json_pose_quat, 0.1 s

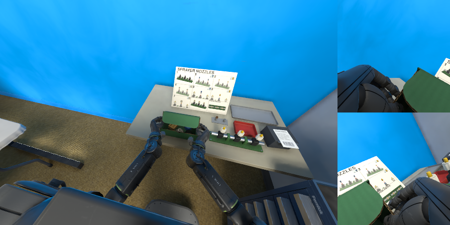R 542 -64 108, 88 40 -26, 46 -87 19, 2, tips 12 33 105, 19 50 107, 3 46 105, -10 47 102, -24 41 92. L 543 149 109, 87 -41 -27, -46 -87 -19, 2, tips 12 -33 104, 19 -50 106, 3 -46 106, -11 -45 102, -23 -42 92. Base. Camera 130 18 636, 66 15 -73, 22 -98 0
{"right": {"position": [0.542, -0.064, 0.108], "rotation": [0.070, -0.755, -0.246, -0.603], "gripper": 0.002, "thumb": [0.012, 0.033, 0.105], "index": [0.019, 0.050, 0.107], "middle": [0.003, 0.046, 0.105], "ring": [-0.010, 0.047, 0.102], "little": [-0.024, 0.041, 0.092]}, "left": {"position": [0.543, 0.149, 0.109], "rotation": [0.073, 0.756, -0.249, 0.601], "gripper": 0.002, "thumb": [0.012, -0.033, 0.104], "index": [0.019, -0.050, 0.106], "middle": [0.003, -0.046, 0.106], "ring": [-0.011, -0.045, 0.102], "little": [-0.023, -0.042, 0.092]}, "base": [0.000, 0.000, 0.000]}

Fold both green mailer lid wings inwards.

{"right": {"position": [0.542, -0.063, 0.108], "rotation": [0.071, -0.756, -0.248, -0.602], "gripper": 0.000, "thumb": [0.013, 0.039, 0.103], "index": [0.018, 0.040, 0.104], "middle": [0.003, 0.044, 0.104], "little": [-0.023, 0.042, 0.092]}, "left": {"position": [0.543, 0.148, 0.108], "rotation": [0.075, 0.756, -0.251, 0.600], "gripper": 0.000, "thumb": [0.012, -0.036, 0.104], "index": [0.018, -0.046, 0.105], "middle": [0.003, -0.046, 0.105], "ring": [-0.010, -0.044, 0.101]}}
